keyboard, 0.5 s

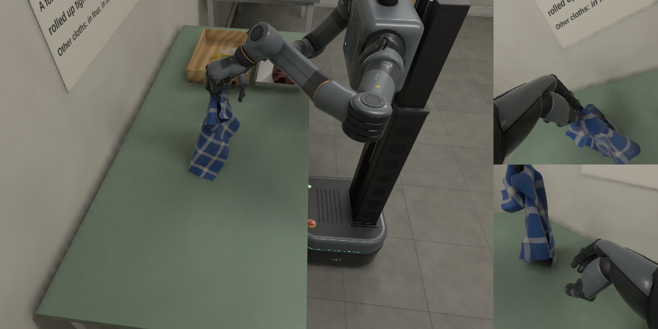R -44 819 1091, 0 90 -43, -98 -9 -17, 34, tips 17 22 124, 26 72 124, 6 72 124, -13 40 66. L -88 658 920, -18 97 13, 95 15 27, 0, tips 16 -37 125, 24 -51 125, 6 -49 126, -14 -43 56. Base. Camera 963, 1 73 68, 100 -1 0

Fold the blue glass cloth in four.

L> r2 w2
